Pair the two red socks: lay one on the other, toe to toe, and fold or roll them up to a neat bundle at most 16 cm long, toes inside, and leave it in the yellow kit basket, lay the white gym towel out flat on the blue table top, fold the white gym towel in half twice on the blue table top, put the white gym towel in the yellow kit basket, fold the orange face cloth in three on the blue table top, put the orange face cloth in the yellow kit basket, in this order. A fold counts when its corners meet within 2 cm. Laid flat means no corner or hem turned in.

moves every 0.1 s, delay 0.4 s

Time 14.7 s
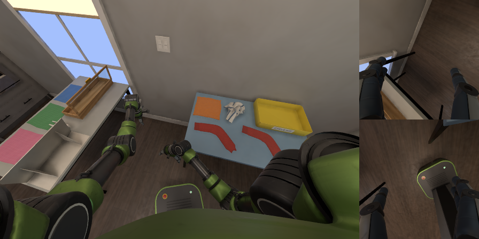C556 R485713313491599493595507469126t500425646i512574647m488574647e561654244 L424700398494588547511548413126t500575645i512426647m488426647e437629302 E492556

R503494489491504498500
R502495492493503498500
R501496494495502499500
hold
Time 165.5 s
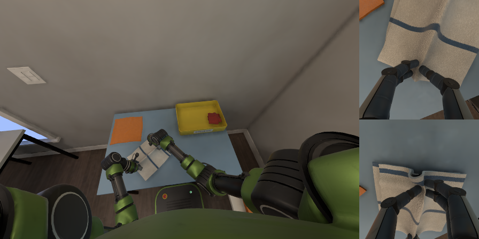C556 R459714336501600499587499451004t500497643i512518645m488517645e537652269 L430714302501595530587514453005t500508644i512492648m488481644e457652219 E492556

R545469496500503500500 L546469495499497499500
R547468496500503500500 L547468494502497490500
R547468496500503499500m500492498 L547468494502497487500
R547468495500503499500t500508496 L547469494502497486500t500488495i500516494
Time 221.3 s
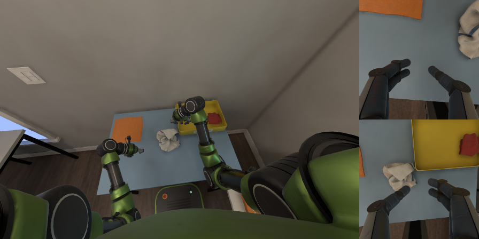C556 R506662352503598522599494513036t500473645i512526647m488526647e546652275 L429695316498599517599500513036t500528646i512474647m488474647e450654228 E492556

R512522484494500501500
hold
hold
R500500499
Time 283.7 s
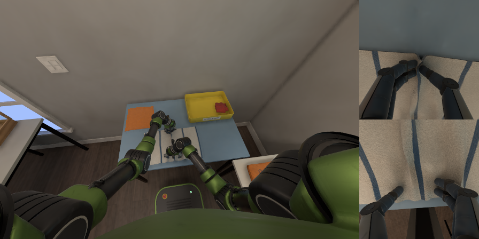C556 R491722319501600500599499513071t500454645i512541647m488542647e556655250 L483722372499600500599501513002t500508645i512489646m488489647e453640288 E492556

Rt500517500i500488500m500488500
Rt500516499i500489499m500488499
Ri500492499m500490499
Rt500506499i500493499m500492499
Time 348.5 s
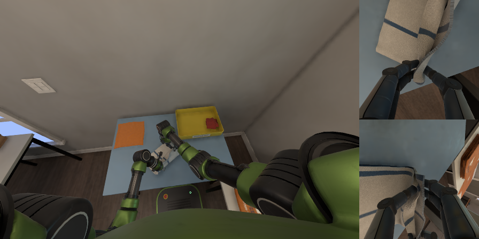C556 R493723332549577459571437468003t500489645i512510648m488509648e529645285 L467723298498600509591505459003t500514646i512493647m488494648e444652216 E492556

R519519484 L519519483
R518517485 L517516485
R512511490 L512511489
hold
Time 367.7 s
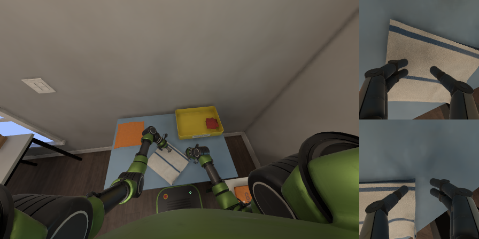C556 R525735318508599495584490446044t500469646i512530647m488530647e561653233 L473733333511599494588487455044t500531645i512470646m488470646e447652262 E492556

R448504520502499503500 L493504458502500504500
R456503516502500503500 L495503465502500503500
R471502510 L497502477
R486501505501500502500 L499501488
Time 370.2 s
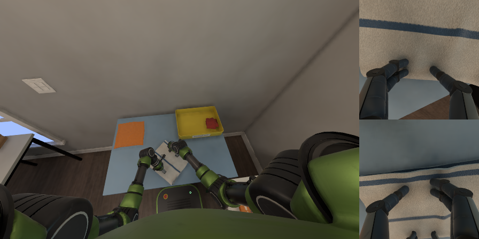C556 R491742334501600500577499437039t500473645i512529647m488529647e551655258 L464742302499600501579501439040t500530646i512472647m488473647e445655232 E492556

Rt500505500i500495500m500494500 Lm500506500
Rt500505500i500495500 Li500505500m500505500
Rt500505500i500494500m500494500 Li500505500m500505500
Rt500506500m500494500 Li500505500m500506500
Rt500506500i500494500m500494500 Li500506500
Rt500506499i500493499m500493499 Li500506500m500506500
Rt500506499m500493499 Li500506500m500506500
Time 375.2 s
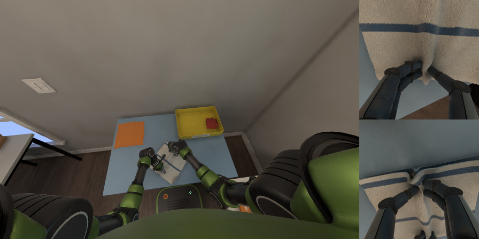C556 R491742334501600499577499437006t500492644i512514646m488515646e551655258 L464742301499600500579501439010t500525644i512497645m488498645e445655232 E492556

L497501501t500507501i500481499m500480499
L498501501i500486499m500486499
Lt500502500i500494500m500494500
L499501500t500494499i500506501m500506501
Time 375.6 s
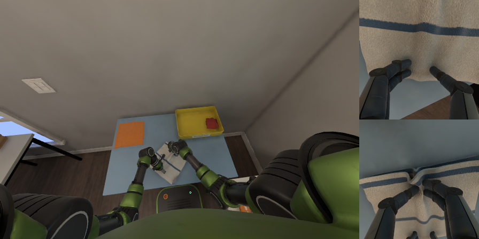C556 R491742334501600500577499437005t500492644i512514646m488515646e551655258 L463742302499600501579501439045t500532645i512470646m488470646e445655232 E492556

Lt500488497i500513500m500513500
Lt500486497i500515499m500515499
Li500512499
L500500499m500508500
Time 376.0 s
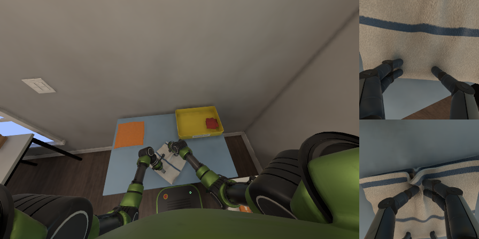C556 R491742334501600499577499437005t500492644i512514646m488515646e551655258 L463742302499600501579501439056t500534645i512460645m488460645e445655233 E492556

L501496498t500498501
L502491497t500501502i500502501m500502501
L505486495
L507483495
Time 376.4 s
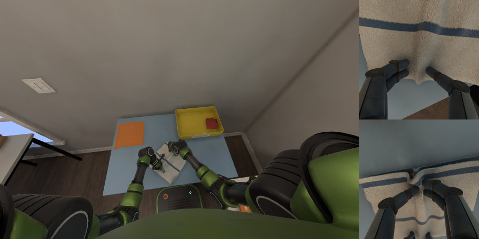C556 R491742334501600499577499437005t500492644i512514646m488515646e551655258 L462742302499600501579501439029t500520642i512474645m488474645e445655233 E492556

L506487496t500512501i500492501m500492501
L503493497t500512501
hold
Lm500497500
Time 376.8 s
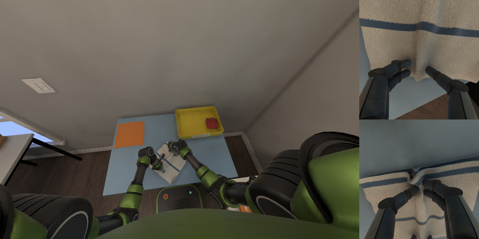C556 R491742334501600499577499437005t500492644i512514646m488515646e551655258 L463739301499600501579501439028t500521644i512476646m488476646e445655231 E492556

hold
hold
L503506498t500502500i500498500m500499500
L505513496
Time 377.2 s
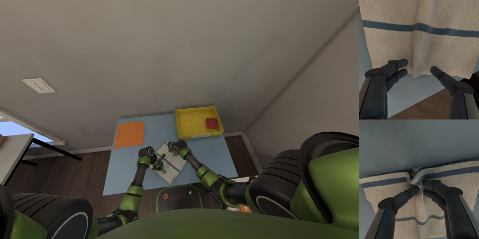C556 R491742334501600499577499437005t500492644i512514646m488515646e551655258 L464737301499600501579501439048t500533645i512468647m488468647e445654229 E492556

L505517495500500499500m500499500
L503516497
L501511498
hold
hold
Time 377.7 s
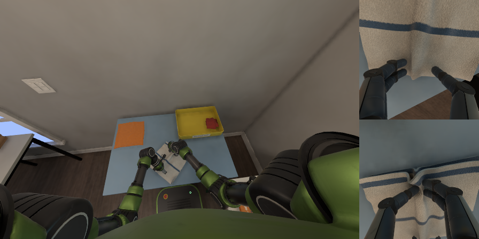C556 R491742334501600499577499437005t500492644i512514646m488515646e551655258 L465739300499600500579501439050t500534645i512467647m488467647e445654230 E492556

Lm500499500
hold
hold
Lt500496500i500505500m500504500
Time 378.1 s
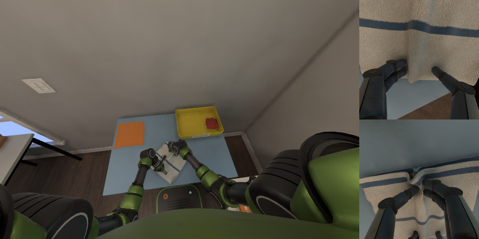C556 R491742334501600500577499437005t500492644i512514646m488515646e551655258 L466742300500600501579501439051t500534645i512466646m488467646e445655231 E492556

hold
Lt500496500
L500502499t500495500i500505500m500504500
hold
Lt500496500i500500501m500504500
Lt500495500
Lm500504500
Lt500495500
Lt500495500m500499500
Lt500495500
Lt500495500
Lt500495500
Lt500495500
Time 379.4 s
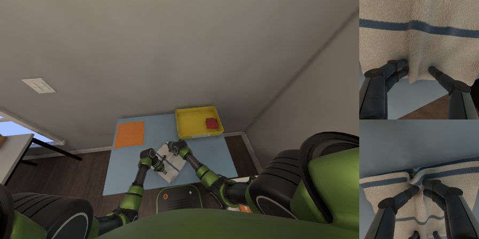C556 R491742334501600500577499437005t500492644i512514646m488515646e551655258 L466742300499600501579501439040t500526645i512468647m488470646e445655230 E492556

Lt500494500
Lt500494500
Lt500494500
Lt500494500
Lt500493499i500500499
Lt500493499
Lt500493499
Lt500494499
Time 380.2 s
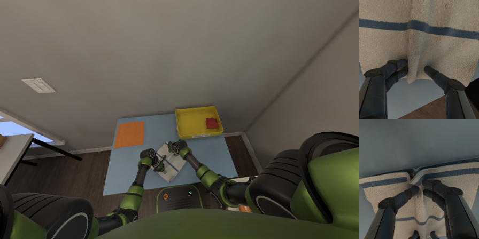C556 R491742334501600500577499437005t500492644i512514646m488515646e551655258 L466742300500600501579501439032t500517646i512468647m488469646e445655230 E492556

Lt500497498i500502500m500502500
Lt500493497i500506500m500506500
Lt500488495i500510499m500510499
Lt500488495i500511499m500510499
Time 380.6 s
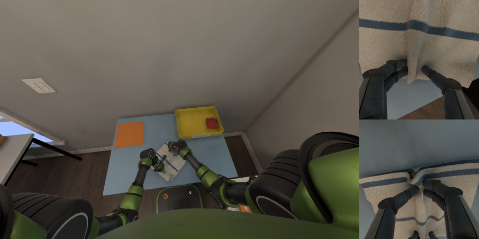C556 R491742334501600500577499437005t500492644i512514646m488515646e551655258 L466742300500600501579501439027t500512646i512467646m488469646e445655230 E492556

Lm500510498
Lt500493497i500509498m500509498
Lm500509498
Lt500494498
Li500509499
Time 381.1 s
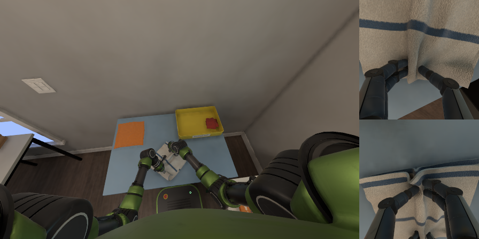C556 R491742334501600499577499437005t500492644i512514646m488515646e551655258 L466742300499600501579501439015t500504642i512471646m488473646e445655230 E492556

hold
hold
Lt500494497
Lm500508499
hold
hold
Li500510498
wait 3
L501501498
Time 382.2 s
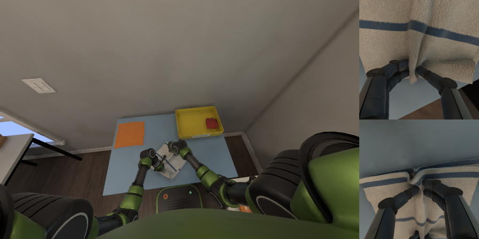C556 R491742334501600499577499437005t500492644i512514646m488515646e551655258 L466742300499600501579501439011t500502642i512472646m488476646e445655230 E492556

hold
L501500498
Lt500493497
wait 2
Lt500498499i500507499m500505499
L500501498t500518504i500495501m500493501
Lt500539505i500482501m500479501
Lt500543503i500478500m500475501
Lt500540499i500477500m500474500
L499502498t500533495i500481498m500480498
Lt500526495i500486498m500485498
Lt500518496i500489498m500489498
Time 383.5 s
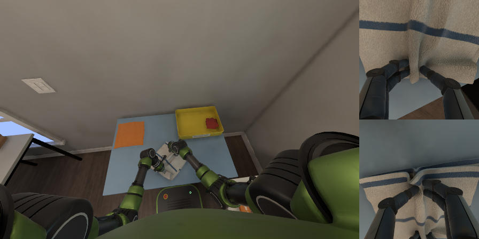C556 R491742334501600499577499437005t500492644i512514646m488515646e551655258 L466742300500600501579501439028t500516646i512470647m488472646e445655230 E492556

Lt500509498i500493499
Lt500491503i500504501m500504501
Lt500479504i500512502m500512502
L499501499t500474503i500516501m500516501
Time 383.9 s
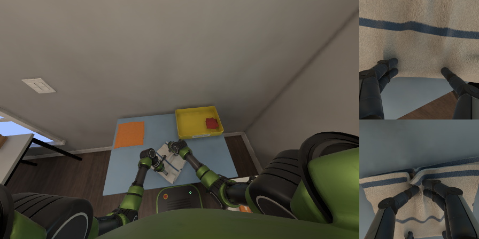C556 R491742334501600499577499437005t500492644i512514646m488515646e551655258 L466742300500600501579501439093t500558643i512448646m488447646e445655230 E492556

Lt500480501m500514501
Lt500487500i500511500m500511500
Lt500492500i500509500m500509500
L500502498i500508500
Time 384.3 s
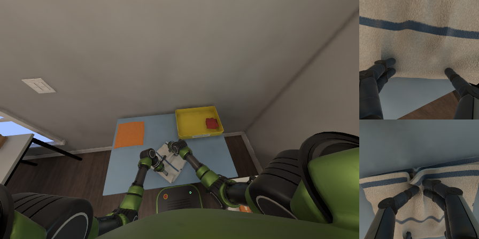C556 R491742334501600499577499437005t500492644i512514646m488515646e551655258 L466742300500600501579501439094t500558644i512447646m488446646e445655230 E492556

Lm500506500
L499503498m500505500
Lt500498500
Lt500499500m500503500
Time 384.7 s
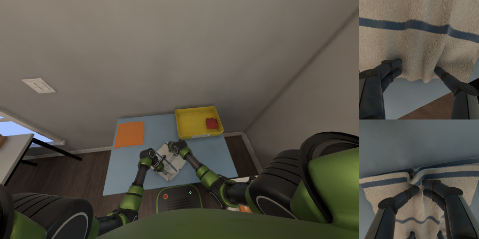C556 R491742334501600499577499437005t500492644i512514646m488515646e551655258 L466742300500600501579501439064t500539645i512458647m488458647e445655230 E492556

hold
Li500502500
Lt500499500
Lm500502500
hold
hold
Lt500499500
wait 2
Lt500499500
Lt500499500
Lt500499500
Lt500499500
Lt500499500
L500501498t500499500
L500496498t500499500
L500489498t500499500m500501500
L500483498t500500501
L500479499t500499500m500501500
L501484500t500508500i500492500m500493500
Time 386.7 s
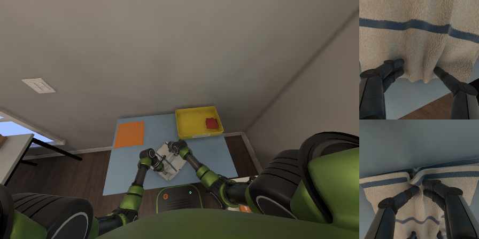C556 R491742334501600499577499437005t500492644i512514646m488515646e551655258 L465742300500600501579501439060t500539645i512462646m488461646e445655230 E492556

Lt500513500i500487500m500488500
Lt500512500
hold
hold
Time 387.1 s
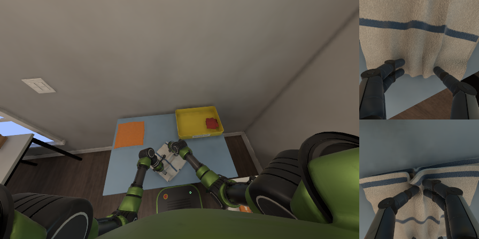C556 R491742334501600499577499437005t500492644i512514646m488515646e551655258 L465738299500600501579501439058t500538646i512463646m488462647e445654228 E492556

hold
L506500497t500492500i500509500m500509500
L512500495t500489500i500512500m500512500
L516500493t500489500i500512500m500512500
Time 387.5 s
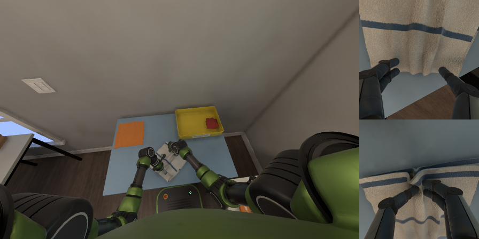C556 R491742334501600499577499437005t500492644i512514646m488515646e551655258 L465735300500600500579500439083t500551646i512451647m488451647e445654228 E492556

L517499492500499501500t500489500i500512500m500512500
L518499492t500488500i500512500m500512500
L518500492t500488500i500512500m500512500
L518500493t500487500i500512500m500512500
L518500493t500487500i500512500m500512500
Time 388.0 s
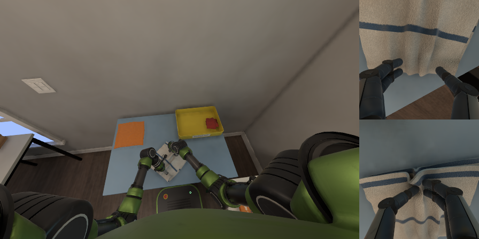C556 R491742334501600499577499437005t500492644i512514646m488515646e551655258 L469736299499600501579501439064t500542646i512461647m488461647e444654227 E492556

L518499493501500500500t500496499i500502500m500502500
L518500493t500492497i500506498m500506498
L515503493t500498500i500501500m500501500
L512507494t500494499i500505499m500505499
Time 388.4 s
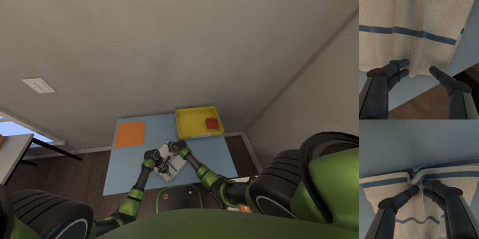C556 R491742334501600499577499437005t500492644i512514646m488515646e551655258 L475736296498600500580502440037t500528646i512474647m488474647e443654226 E492556

L507511496t500491498i500507499m500507499
L504514499t500500501i500500501m500500501
L501516499t500497499i500503499m500503499
L500515500t500505502i500498501m500498501
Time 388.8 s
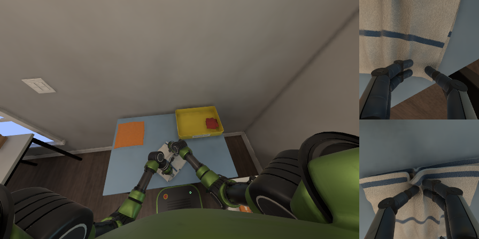C556 R491742334501600499577499437005t500492644i512514646m488515646e551655258 L481736294498600501580502440021t500519644i512481646m488481646e441654226 E492556

L500510499t500503501
L500505499m500499501
Lt500503501
Lt500504501
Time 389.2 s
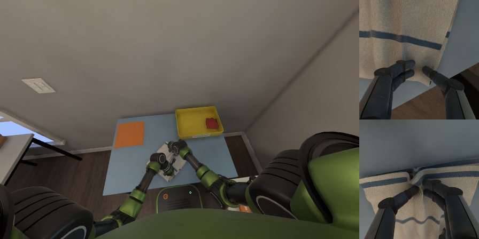C556 R491742334501600499577499437005t500492644i512514646m488515646e551655258 L482740293498600501580502440014t500515645i512484646m488484646e441654227 E492556

Lt500505502m500498501
Li500498501
L503503498t500505502
L509503496t500506502
L515503494i500498501m500497501
L519504492500501500500t500507502i500499501
L520504491m500499501
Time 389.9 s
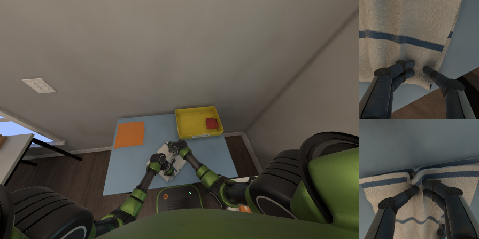C556 R491742334501600500577499437005t500492644i512514646m488515646e551655258 L482742293498600501580502440015t500516645i512484646m488484646e442654228 E492556

L520505491t500508503
L517505492t500508503m500501501
Lt500509502i500502500
Lt500509502m500502500
